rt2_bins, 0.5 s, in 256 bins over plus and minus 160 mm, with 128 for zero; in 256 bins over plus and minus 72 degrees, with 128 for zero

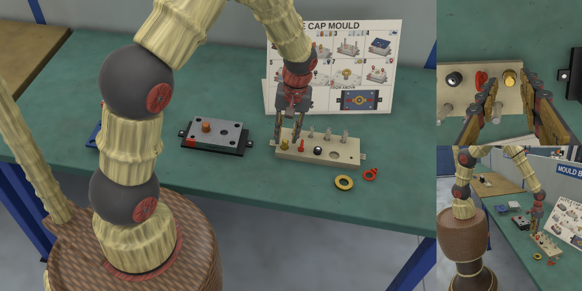R 562 -73 939, 0 1 -100, -41 91 1, 34. Base. Camera -203 -402 1807, 53 40 -75, 59 -81 -2

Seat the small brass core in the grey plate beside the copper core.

0 128 128 114 128 128 128 189 128 128 128
